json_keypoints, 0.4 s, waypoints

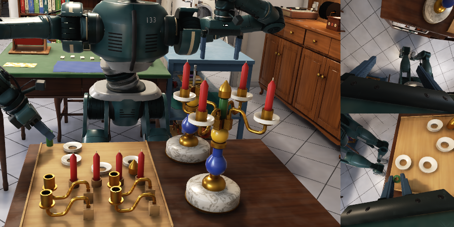R 447 -273 57, -20 59 -78, 94 33 1, 18. L 260 282 252, 0 0 -100, 0 -100 0, 110. Base. Camera 1524 -162 543, -91 21 -36, 19 98 7
{"right": {"points": [471.2, -343.8, 151.1, 429.2, -279.7, 56.8, 465.3, -267.1, 57.1]}, "left": {"points": [259.7, 282.1, 372.5, 259.7, 217.1, 252.5, 259.6, 347.1, 252.5]}, "base": [0.0, 0.0, 0.000]}

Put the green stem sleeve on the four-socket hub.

{"right": {"points": [485.0, -241.0, 252.5, 455.2, -172.6, 157.9, 474.7, -167.0, 158.0]}, "left": {"points": [259.4, 282.2, 372.2, 259.5, 217.1, 252.3, 259.4, 347.1, 252.2]}, "base": [0.0, -0.1, 0.000]}
